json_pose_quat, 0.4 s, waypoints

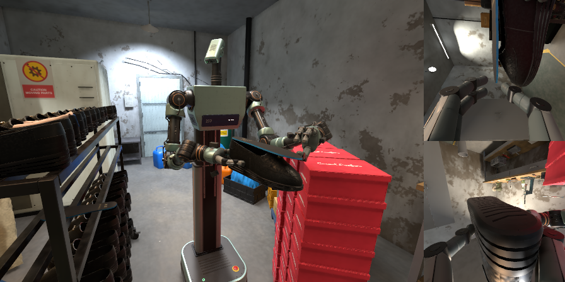R 611 -124 213, 78 62 1, -62 78 -3, 60, tips 0 -40 145, 12 38 146, -12 37 146. L 707 5 270, 48 -88 -5, -3 5 -100, 22, tips 0 20 146, 12 -19 147, -12 -19 147. Camera 1129 -439 407, -91 35 -21, 36 93 0
{"right": {"position": [0.611, -0.124, 0.213], "rotation": [0.675, -0.242, 0.660, 0.225], "gripper": 0.060, "thumb": [0.000, -0.040, 0.145], "index": [0.012, 0.038, 0.146], "middle": [-0.012, 0.037, 0.146]}, "left": {"position": [0.707, 0.005, 0.270], "rotation": [0.169, -0.179, 0.703, -0.667], "gripper": 0.022, "thumb": [0.000, 0.020, 0.146], "index": [0.012, -0.019, 0.147], "middle": [-0.012, -0.019, 0.147]}}

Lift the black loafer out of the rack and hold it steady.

{"right": {"position": [0.611, -0.123, 0.214], "rotation": [0.676, -0.242, 0.659, 0.225], "gripper": 0.045, "thumb": [0.000, -0.006, 0.135], "index": [0.012, 0.016, 0.141], "middle": [-0.012, 0.006, 0.138]}, "left": {"position": [0.713, -0.005, 0.268], "rotation": [0.169, -0.180, 0.681, -0.690], "thumb": [0.000, 0.021, 0.146]}}
